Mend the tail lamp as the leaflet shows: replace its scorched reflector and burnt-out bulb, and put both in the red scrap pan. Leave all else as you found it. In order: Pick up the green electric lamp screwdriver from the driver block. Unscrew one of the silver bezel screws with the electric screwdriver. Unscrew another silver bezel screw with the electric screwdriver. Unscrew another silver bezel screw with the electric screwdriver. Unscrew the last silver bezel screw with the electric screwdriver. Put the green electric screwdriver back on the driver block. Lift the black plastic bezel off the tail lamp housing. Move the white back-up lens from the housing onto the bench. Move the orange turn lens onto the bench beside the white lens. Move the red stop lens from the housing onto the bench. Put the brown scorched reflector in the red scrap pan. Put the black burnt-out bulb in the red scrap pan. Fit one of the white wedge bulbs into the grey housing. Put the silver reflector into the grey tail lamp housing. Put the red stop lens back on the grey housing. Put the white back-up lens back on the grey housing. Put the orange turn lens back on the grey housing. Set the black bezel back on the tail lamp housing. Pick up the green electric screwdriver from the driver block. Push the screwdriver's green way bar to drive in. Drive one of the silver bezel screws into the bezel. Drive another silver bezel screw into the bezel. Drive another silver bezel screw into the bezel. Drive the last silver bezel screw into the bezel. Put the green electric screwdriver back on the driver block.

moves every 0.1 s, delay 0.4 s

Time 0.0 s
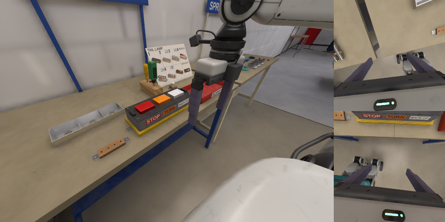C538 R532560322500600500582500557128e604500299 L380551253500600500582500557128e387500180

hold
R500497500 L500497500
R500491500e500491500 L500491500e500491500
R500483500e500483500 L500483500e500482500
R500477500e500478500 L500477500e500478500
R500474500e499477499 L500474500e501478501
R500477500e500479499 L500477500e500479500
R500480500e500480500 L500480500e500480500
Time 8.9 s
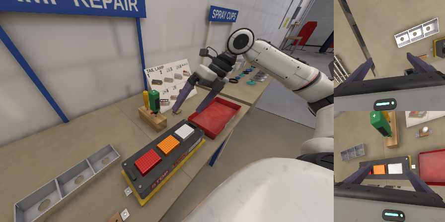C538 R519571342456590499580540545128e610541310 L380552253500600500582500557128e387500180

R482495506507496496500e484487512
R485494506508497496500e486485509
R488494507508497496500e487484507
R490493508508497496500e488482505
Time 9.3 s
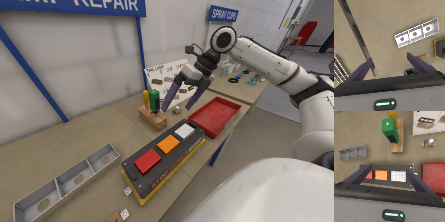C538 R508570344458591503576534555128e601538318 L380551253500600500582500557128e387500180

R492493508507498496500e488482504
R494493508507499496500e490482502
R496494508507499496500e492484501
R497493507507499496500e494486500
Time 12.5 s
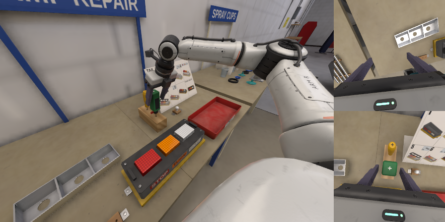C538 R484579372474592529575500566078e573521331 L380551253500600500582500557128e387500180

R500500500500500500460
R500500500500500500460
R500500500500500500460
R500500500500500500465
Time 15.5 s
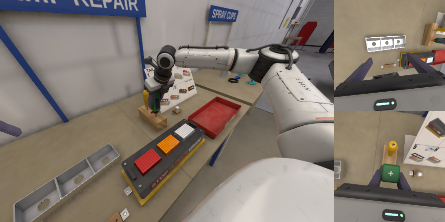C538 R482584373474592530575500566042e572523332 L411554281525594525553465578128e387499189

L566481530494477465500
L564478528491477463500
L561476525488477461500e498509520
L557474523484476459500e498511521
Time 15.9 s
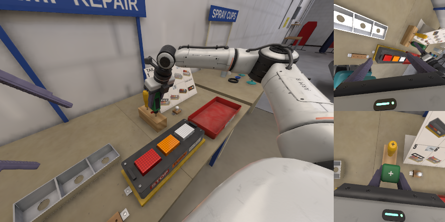C538 R482584373474592529575500566042e572523332 L438550297548579539510451587128e387499197

L551473522480477458500e499511521
L545473520477478456500e500512522
L538475519474479455500e500514522
L531479518472480455500e501515522
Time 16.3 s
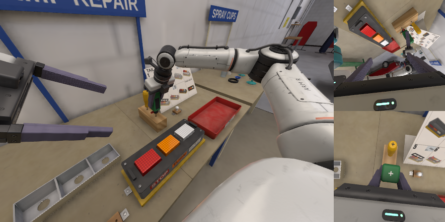C538 R482584373474592529575500566042e572523332 L462542307568556548462471588128e387501206

L524483517470481456500e502515522
L518489517469482457500e502516521
L513494515468482457500e502517521
L509500513468483458500e503517520
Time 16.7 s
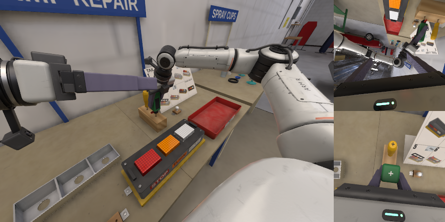C538 R482584373474592529575500566042e572523332 L482531316577527558436535568128e388505216

L505508511468484460500e504517519
L502513509469484461500e504517518
L500517506470484464500e505516517
L498521503471484466500e505514515
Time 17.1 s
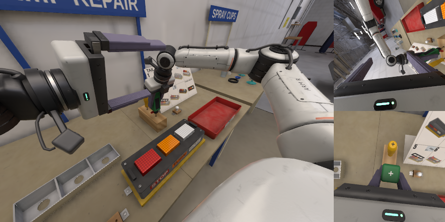C538 R482584373474592529575500566042e572523332 L492525324568508573474596513128e389512225

L497524500473484469500e505514514
L498526496474485472500e505514513
L498527494476485474500e505512512
L497526492478486477500e506512511
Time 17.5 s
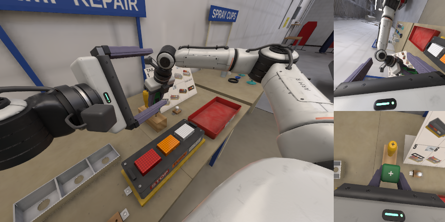C538 R482584373474592529575500566042e572523332 L492532327554511584533589468128e391518233

L497525491480487480500e504512509
L497523490483487482500e504509508
L497521489485488485500e506508508
L498518489487490488500e503508506
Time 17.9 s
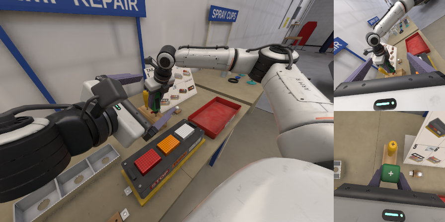C538 R482584373474592529575500566042e572523332 L491543325541524588573550453128e393525239

L498515490489492490500
L498513492491493492500
L498510494493494494500
L499507496495496496500
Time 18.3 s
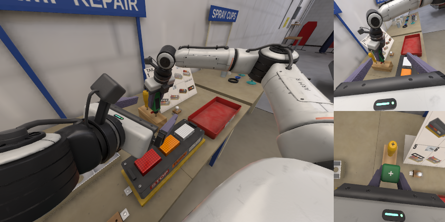C538 R482584373474592529575500566042e572523332 L490553321532537587590517460128e395530242

L500504497
L500501499
L500500500500500500500
hold
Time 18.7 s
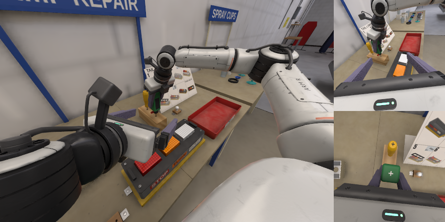C538 R482584373474592529575500566042e572523332 L489558318529544585594502467128e397533244

hold
R500489500
R500478500
R500470500e498486497
R500468499
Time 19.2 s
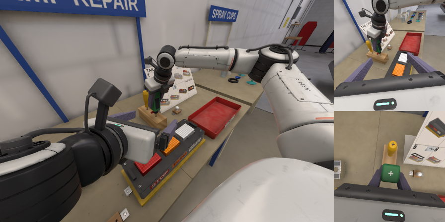C538 R482584373474592529575500566042e572523332 L489559317528545585595500469128e397533245

R500466500
R500467499500499500500
R500476496500492500500
R500486491500485500500
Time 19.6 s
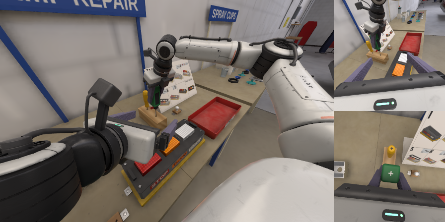C538 R482576373474592529575500566042e571520331 L489559317528545585595500469128e397533245

R501491489500483500500
R501494486500482500500
R502495485500481500500
R502495485500481500500e509501497
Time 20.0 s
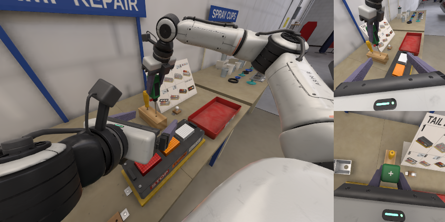C538 R482564372472592527569500572042e571516330 L489559317528545585595500469128e397533245

R502496485500481500500
R502496485500481500500
R502497484500481500500
R502497484500481500500
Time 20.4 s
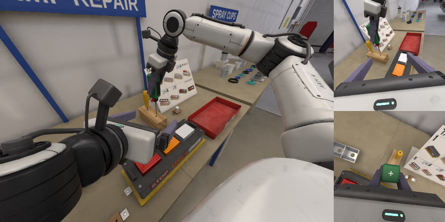C538 R483561366466592518547500588042e574518329 L489559317528545585595500468128e397533245

R503497484500481500500
R503497485500481500500
R503497485500482500500 L500500500
R503497485500482500500e500499500
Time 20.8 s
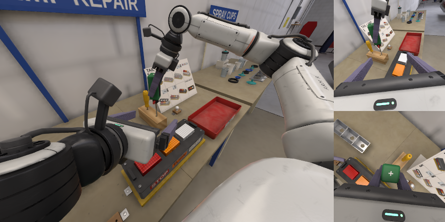C538 R484560359462592508519500598042e577519329 L489559317528545585595500469128e397533244

R503497484500481500500e500500500
R504497484500481500500e498501501
R504498484500481500500e497500501
R504497485500481500500
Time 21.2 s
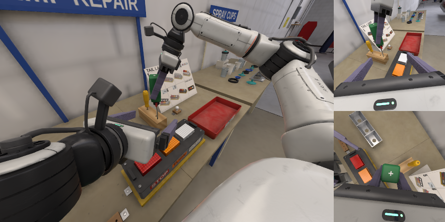C538 R485559353461592496490500600042e578521329 L489559317528545585595500469128e397533244

R504497485500481500500
R504498485500481500500
R504498484500482500500
R504498485500482500500
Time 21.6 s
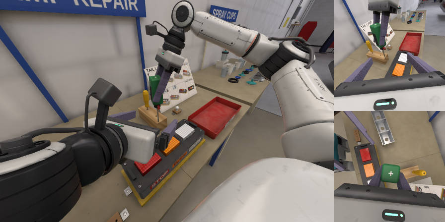C538 R486558347463592487465500594042e577521329 L489559317528545585595500469128e397533244

R504498485500481500500
R504498485500481500500
R505498485500481499500e493497501
R505498485500481499500e493496501
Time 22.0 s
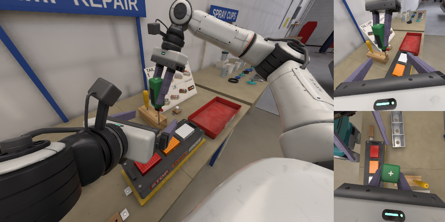C538 R488558339469592476437500578042e576521330 L489559317528545585595500469128e397533244

R504497486500482500500e494498501
R504498487499483500500e494499501
R504499489499485500500
R503499491500489500500
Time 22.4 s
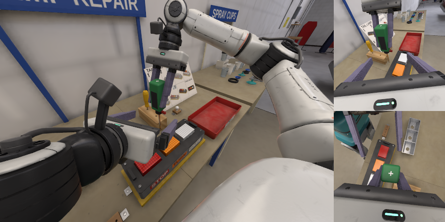C538 R490557332478592468417500556042e572521331 L489559317528545585595500469128e397533245

R502498495500494500500
hold
hold
hold
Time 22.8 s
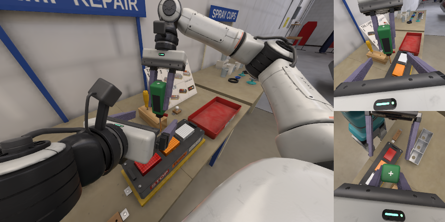C538 R492557328486592463407500536042e569521332 L489559317528545585595500469128e397533245

L503506510500500500460
L507511521500500500460
L509514526500500500460
L508514526
R500499500 L503511521500500500477e508505507
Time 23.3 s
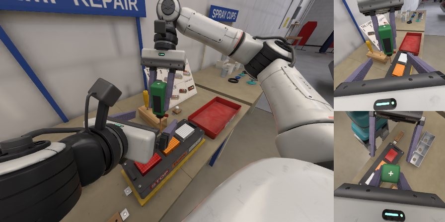C538 R492557326488592462405500531042e568521332 L489559317528545585595500469128e397533244

L498507515e503501502
L492503510
L488501505
L491499502
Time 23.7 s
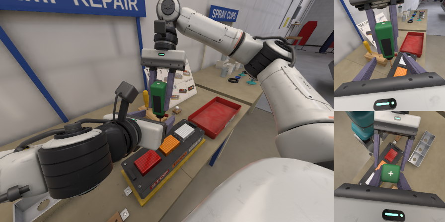C538 R492557326488592462405500531042e568520332 L492564326528546585595500469096e401537249

L495500501500499500500
hold
hold
hold
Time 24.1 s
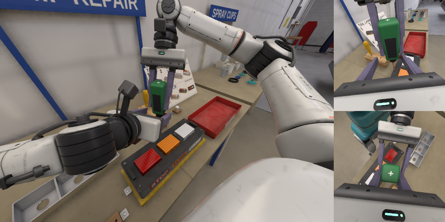C538 R492556326487592462405499531042e568520332 L490566332528546584595500468084e401537249

hold
L501500499
hold
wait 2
L507499495
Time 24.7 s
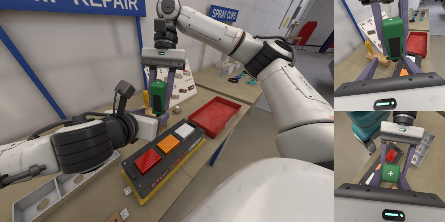C538 R492556326488592462405500531042e568520332 L489566333528546585595500469084e400538248

L512496489
L507490478
L496484468
L489480462e484485484
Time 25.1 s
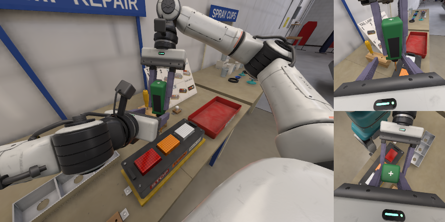C538 R492556326488592462405500531042e568520332 L489566332528546585595500469084e400538248

L488480462e484482482
L490483469e487485484
L493488477e491489488
L496494488
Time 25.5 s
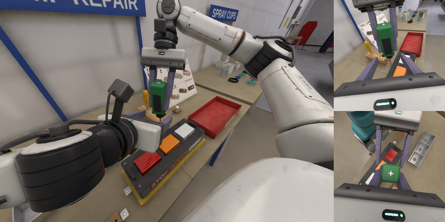C538 R492556326488592462405500531042e568520332 L491561321528545585595500469084e400535248

L499498496
hold
L500500500
L499501499
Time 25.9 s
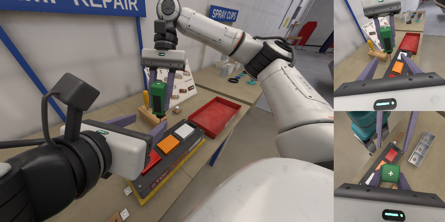C538 R492557326488592462405500531042e568521332 L487555309528545585595500469084e394530241

L494504494496502501500
R499499499501501500500 L488508488493505503500
R491499492501504500500 L481511481490507504500
R481498483500508500500 L477514476487509505500
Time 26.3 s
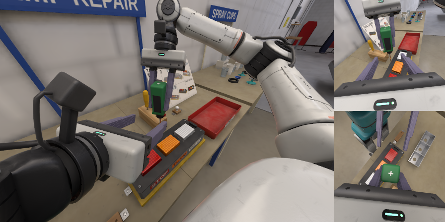C538 R492557326488592462405500531042e568521332 L487554308528545585595500469084e394529240

R471498475500512500500 L476515475486509506500
R465498470500515500500e486491500 L476515475486509506500
R464499468500516500500e483488499 L476515474487509507500
R464500468500516500500e482487498 L475515474487509508500
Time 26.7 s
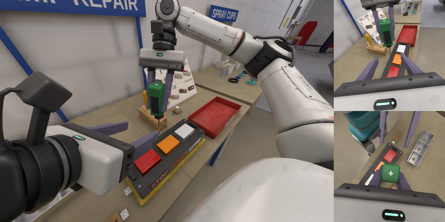C538 R490557324486592464407500536042e568520332 L480559302532557576592500461084e388529233

R464502469500516500500e480488498 L475515474487510508500
R467503472500515500500e479490498 L475515474487510508500
R474506478500512500500e484492498 L474515474487509509500
R482508485500509501500e490495498 L474515474488509510500
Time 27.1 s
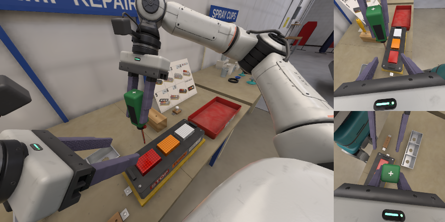C538 R475557311479592468417500555042e562517332 L469565291534574558586500449084e381528219

R491505493e496498499 L475514475489509510500
L476513477489508510500
L480510481491507508500
L485508486494505506500
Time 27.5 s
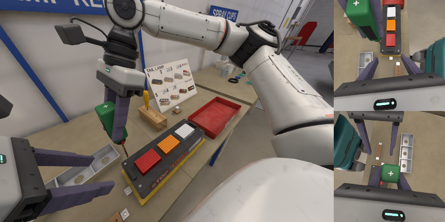C538 R463559301474593473429500570042e553512331 L460571281532586541579500438084e378528211

R501499500500501500500 L491505492497503504500
hold
R500499500500500500500
hold
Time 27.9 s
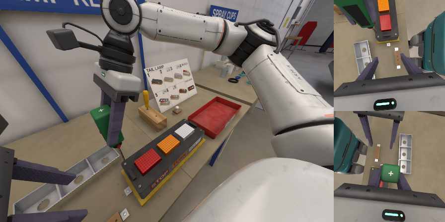C538 R460560299472592474431500573042e552511331 L448576270524595522570500428084e377528207

hold
hold
R500506500
R500512501
